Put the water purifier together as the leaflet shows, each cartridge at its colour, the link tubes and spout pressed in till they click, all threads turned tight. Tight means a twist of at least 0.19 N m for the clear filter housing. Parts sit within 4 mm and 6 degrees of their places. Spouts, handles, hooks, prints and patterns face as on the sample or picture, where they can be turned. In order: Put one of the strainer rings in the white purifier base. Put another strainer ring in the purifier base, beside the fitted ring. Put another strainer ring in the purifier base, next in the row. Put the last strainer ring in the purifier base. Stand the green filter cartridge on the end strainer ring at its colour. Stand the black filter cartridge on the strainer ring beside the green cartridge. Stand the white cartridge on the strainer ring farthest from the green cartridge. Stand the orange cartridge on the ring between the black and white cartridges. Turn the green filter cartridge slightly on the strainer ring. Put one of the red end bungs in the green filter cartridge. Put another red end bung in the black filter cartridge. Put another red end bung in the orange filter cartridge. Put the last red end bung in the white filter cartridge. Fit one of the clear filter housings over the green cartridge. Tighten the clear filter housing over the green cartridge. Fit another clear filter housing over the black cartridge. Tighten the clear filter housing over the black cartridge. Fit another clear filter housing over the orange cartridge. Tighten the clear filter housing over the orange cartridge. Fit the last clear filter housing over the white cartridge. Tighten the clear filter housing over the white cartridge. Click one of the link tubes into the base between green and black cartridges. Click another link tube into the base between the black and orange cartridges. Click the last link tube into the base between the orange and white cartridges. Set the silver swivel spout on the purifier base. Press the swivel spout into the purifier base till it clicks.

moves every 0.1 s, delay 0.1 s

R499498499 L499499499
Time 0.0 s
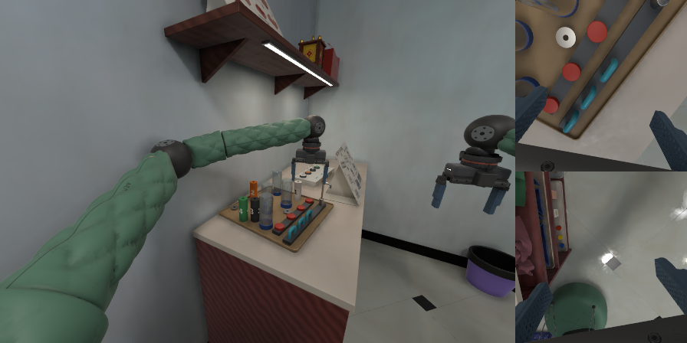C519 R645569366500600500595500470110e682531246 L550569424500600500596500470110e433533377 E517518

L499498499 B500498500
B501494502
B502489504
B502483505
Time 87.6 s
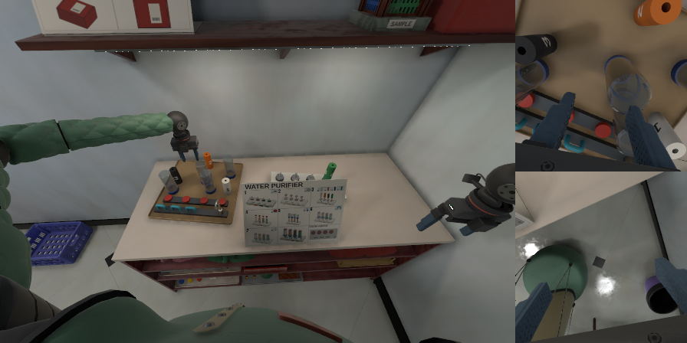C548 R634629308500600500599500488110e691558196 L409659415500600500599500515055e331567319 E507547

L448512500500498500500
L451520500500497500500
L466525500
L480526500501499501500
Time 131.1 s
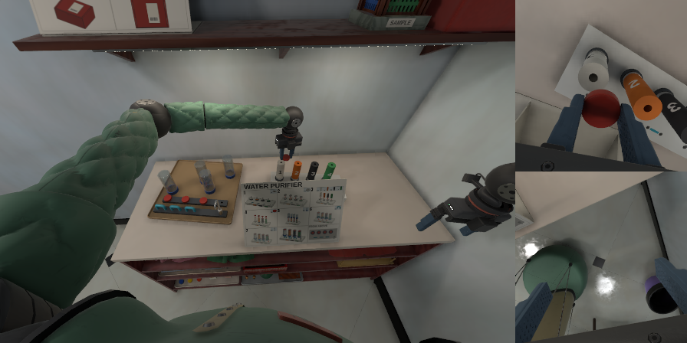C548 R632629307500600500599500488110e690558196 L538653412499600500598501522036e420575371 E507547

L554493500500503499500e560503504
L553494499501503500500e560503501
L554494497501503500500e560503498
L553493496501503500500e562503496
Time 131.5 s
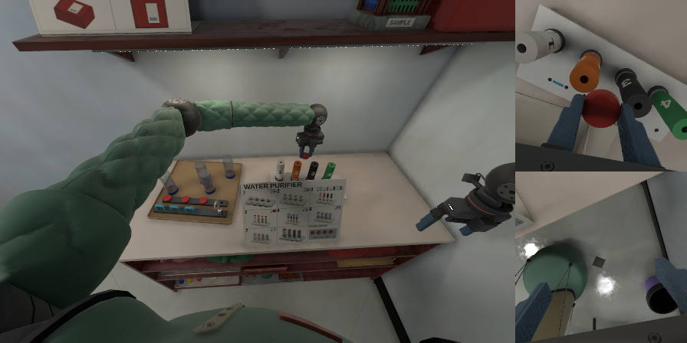C548 R632629307500600500599500488110e690558196 L562651412499600499599501517036e443575371 E507547

L552494495500503500500e562503493
L554497494500504499500e564504490
L551503493501504499500e562507487
L537512494501503499500e549513486
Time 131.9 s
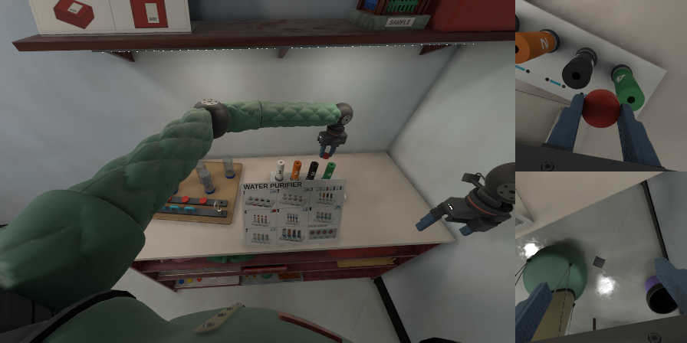C548 R632629307500600500599500488110e689558196 L584650410499600499599501512036e466575368 E507547

L522517496e537513488
L507512499500501500500e523510491
hold
L498499499
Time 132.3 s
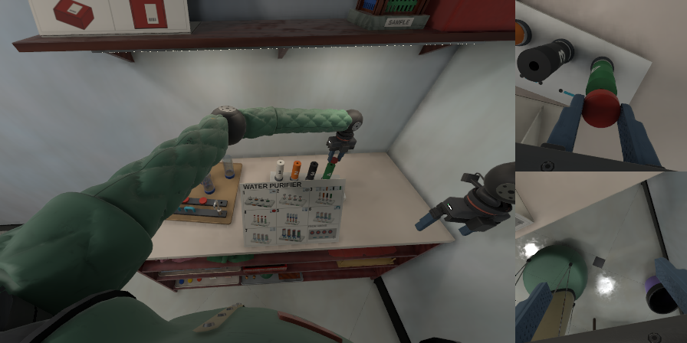C548 R631629307500600500599500488110e689558196 L590656409499600499599501510036e472578366 E507547

hold
hold
hold
L499505500
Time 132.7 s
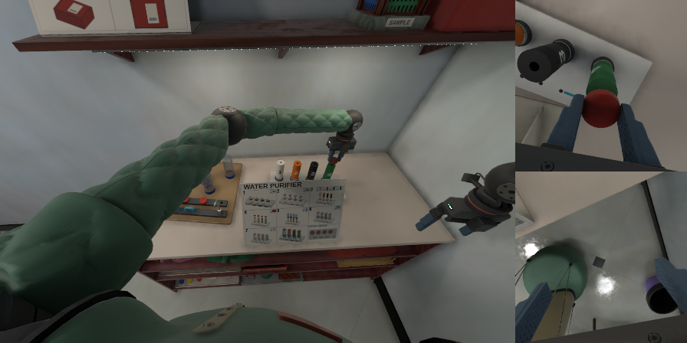C548 R632629307500600500599500488110e689558196 L591656409499600499599501510036e473578366 E507547

L499512500
L499514500
L499511500
L498509499
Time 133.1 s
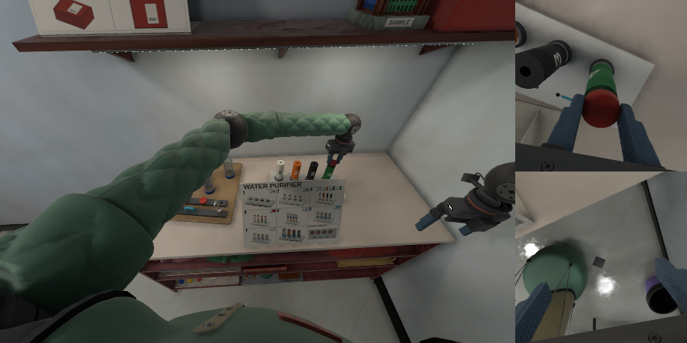C548 R631629307500600500599500488110e689558196 L591661410499600499599501510036e474581365 E507547

L498509498
L498507498
hold
L498503499500500500500
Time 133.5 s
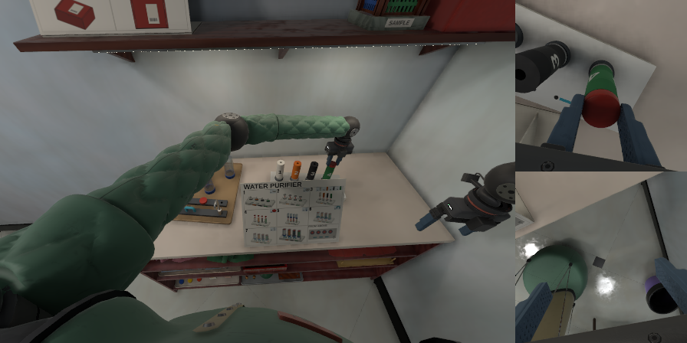C548 R632629308500600500599500488110e689558197 L591663410500600500600500510036e475583365 E507547

hold
L498502499500500500519
L498501499
L498499499
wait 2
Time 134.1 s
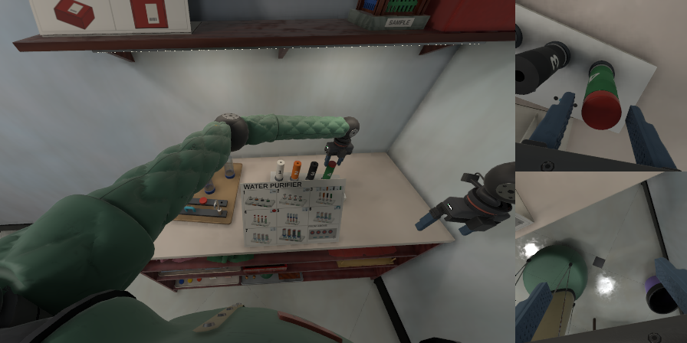C548 R632629308500600500599500488110e689558196 L591664410499600500600501510055e474583365 E507547

hold
L499497498
hold
hold
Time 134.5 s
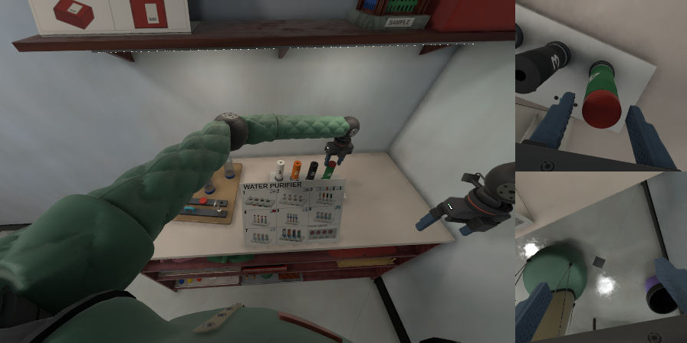C548 R631629307500600500599500488110e689558196 L591663410499600500599501510055e474583365 E507547

hold
L495485498
L488472497500501500500e494488504
L472470495500502500500e477485509
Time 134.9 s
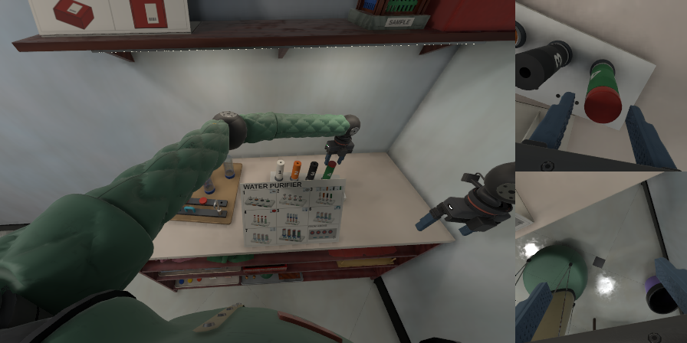C548 R631629307500600500599500488110e689558196 L589658409499600500600501509055e470579366 E507547

L457477491500502500500e462489511
L447486490500502500500e454494510
L447495490499502500500e455500506
L445500490499502500500e454503504
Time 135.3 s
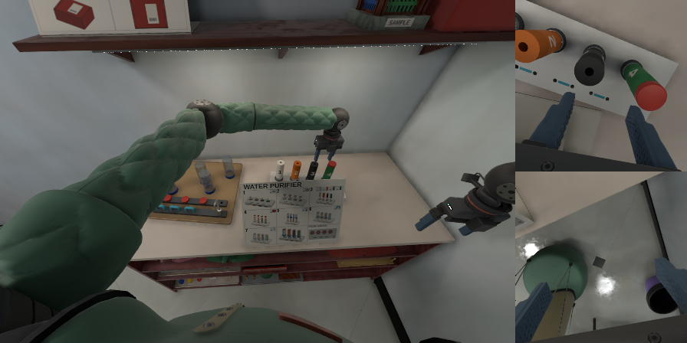C548 R632629307500600500599500488110e690558196 L569652406500600500600500506055e449575371 E507547

L447502489500502500500e453505501
L447502489500502500500e455502500
L446502489499502500500e455501498
L446502490499502500500e456502496
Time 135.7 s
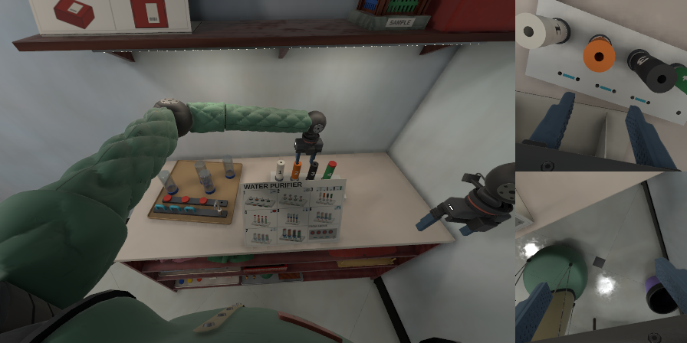C548 R632629307500600500599500488110e690558196 L547653401500600500600500503055e425574371 E507547

L445503490500502500500e455501494
L446503489500502500500
L447502489
L447502489499502500500
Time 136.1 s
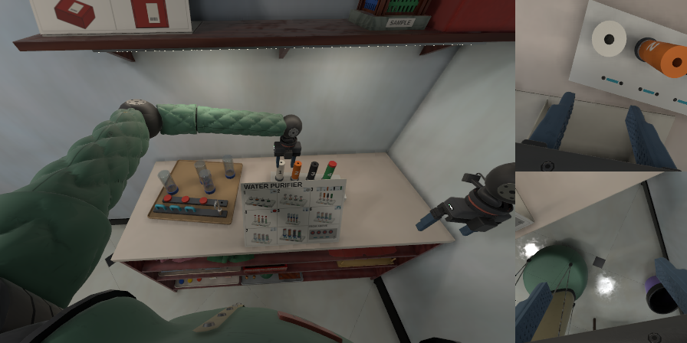C548 R632629307500600500599500488110e690558196 L524654397500600500600500501055e403574367 E507547

L446502490e457498487
L446502490500502501500e459496486
L447502489500502501500e459497484
L446502489500502500500e457498481
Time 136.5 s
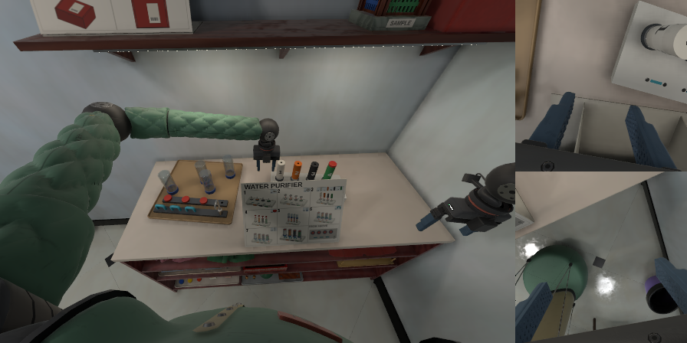C548 R633629307500600500599500488110e690558196 L502656393500600500600500497055e382573360 E507547

L446502489500502500500e458498479
L446503489500502500500e460497478
L448505490499502500500
L448506490499502500500
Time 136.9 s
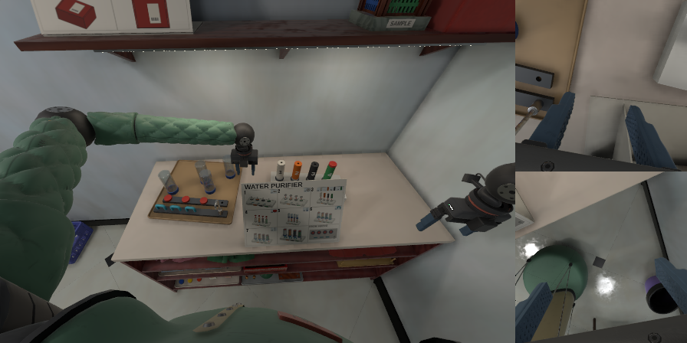C548 R633629308500600500599500488110e691558196 L479658389500600500600500494055e363571350 E507547

L447507490500502500500
L448510490500503500500e466498473
L448513489500503500500e469497473
L449516490500503501500
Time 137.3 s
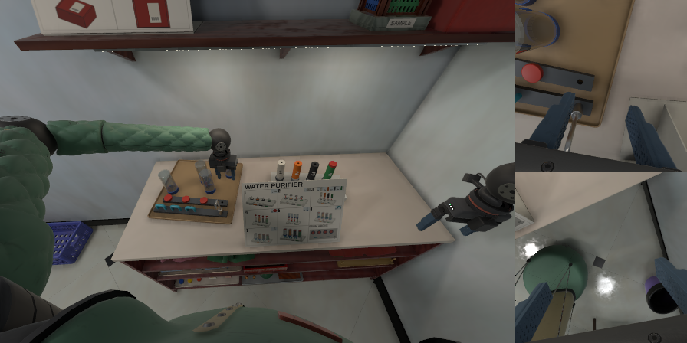C548 R633628308500600500599500488110e691558196 L457662385500600500600500490055e346570336 E507547

L450519490500503500500
L454524490500502500500
L457530491500502500500
L463538493e489508485
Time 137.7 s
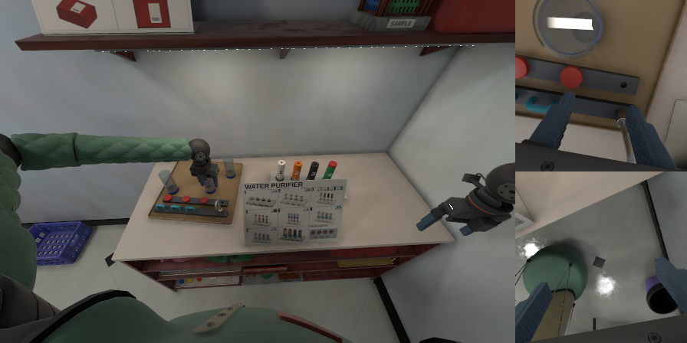C548 R633629308500600500599500488110e691558196 L437673381500600500599500486055e335572324 E507547

L471541495500502500500e496511492
L482538497e502513499
L491531498500501500500e505512503
L497516498
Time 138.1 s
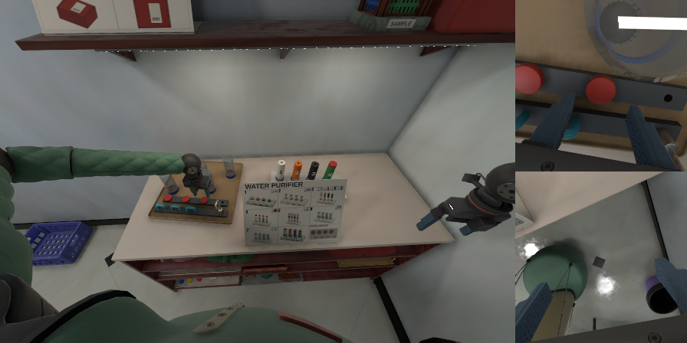C548 R634629308500600500599500488110e691558196 L429690380500600499599500484055e334576321 E507547

L499504498
hold
hold
L500508500
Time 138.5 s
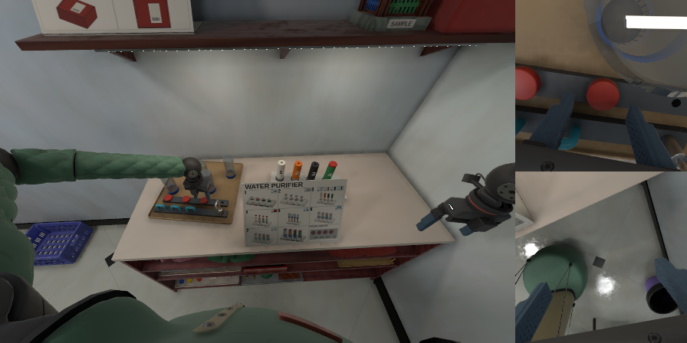C548 R633629308500600500599500488110e691558196 L429691380500600500599500484055e334577321 E507547

L501517500
L500518499
L499513499
L499507499
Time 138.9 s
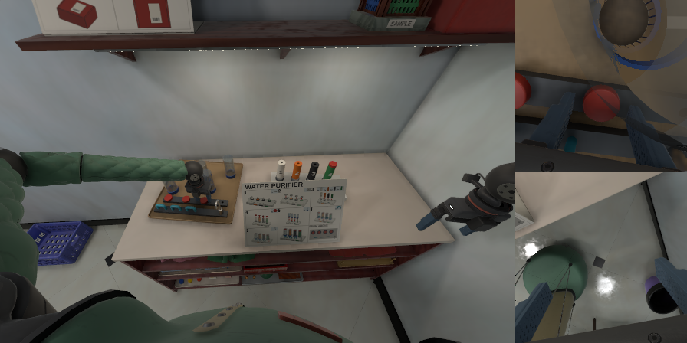C548 R634629308500600500599500488110e691558196 L429698380500600499599500484055e335580322 E507547

hold
hold
hold
L500499499501500500470
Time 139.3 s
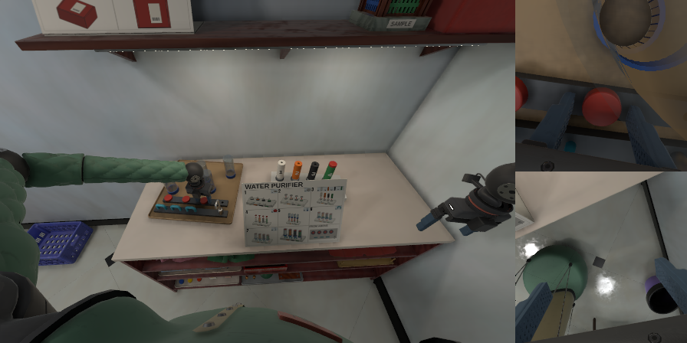C548 R634629308500600500599500488110e691558196 L429699380500600500599500484055e336581322 E507547

hold
hold
hold
hold
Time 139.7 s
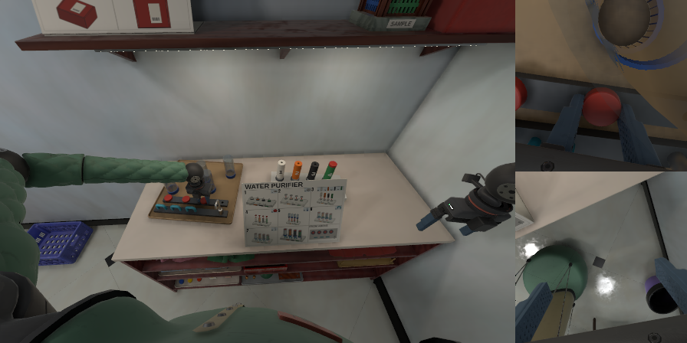C548 R634629308500600500599500488110e691558196 L429699380500600500599500484036e336581322 E507547

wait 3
L499490500
L500478500
L504465500e498486502
L510456501e500483505
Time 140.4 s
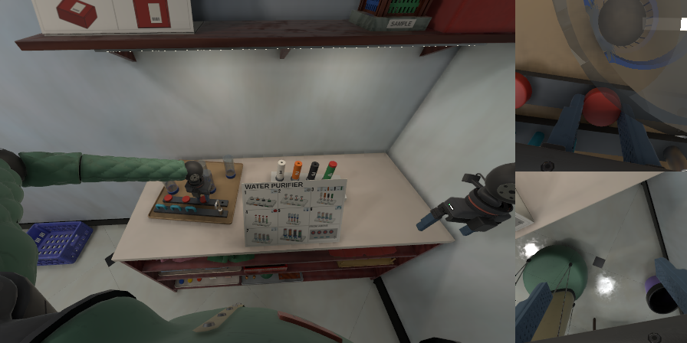C548 R634629308500600500599500488110e691558196 L430693380500600501599500484036e334577321 E507547

L521454504499499500500e508487513
L532459506e516491521
L542464509e524494529
L546471510500499500500
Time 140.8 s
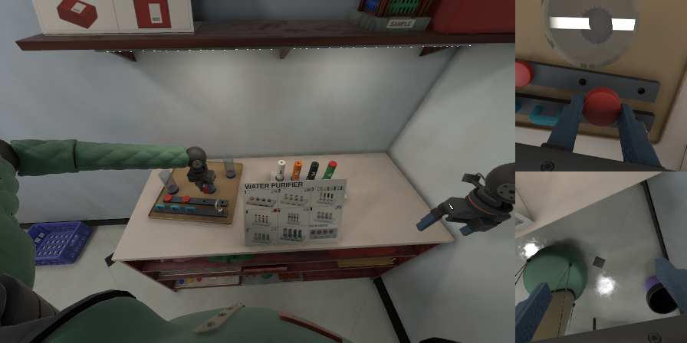C548 R634629308500600500599500488110e691558197 L441674383500600500599500485036e339572329 E507547

L548477510
L550479510500499500500
L551482510e540500535
L551485510501499499500e543500534
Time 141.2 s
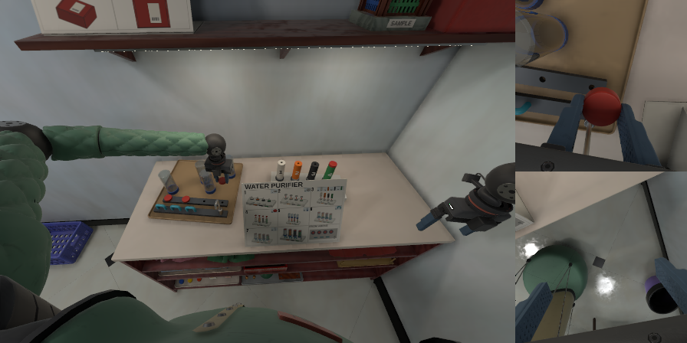C548 R633629308500600500599500488110e691558196 L462665387499600499599500487036e353572342 E507547

L552487511e545504532
L552490510500499500500e547505531
L552491511e550504530
L553491511e550504527
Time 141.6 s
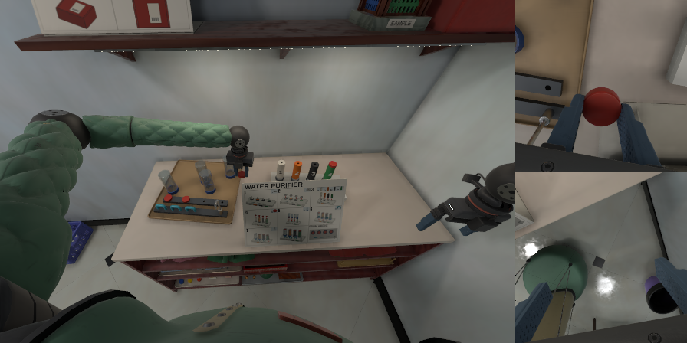C548 R633629308500600500599500488110e691558196 L485660392499600500599501488036e372573355 E507547

L553491511500499499500e552504525
L552491510e551503522
L553490511e554502521
L553490511501499500500
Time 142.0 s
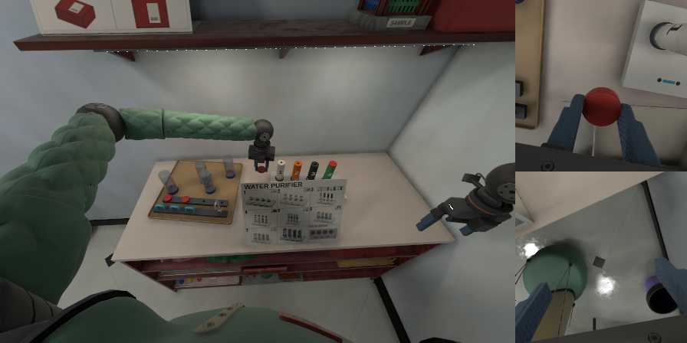C548 R633629307500600500599500488110e690558196 L509657397500600499599500489036e392573364 E507547

L552491510
L553491510
L553491511e559501512
L552491511500499500500e558500509
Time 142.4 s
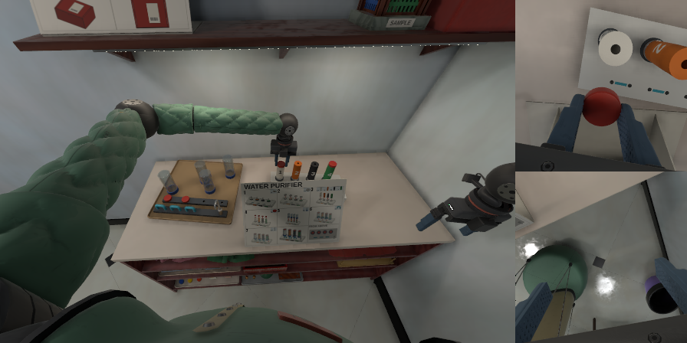C548 R632629307500600500599500488110e690558196 L532654402499600499599500490036e415574370 E507547

L552490511e558501506
L553492510501499499500e561503504
L553494511501499499500e562504501
L550499511e563507498
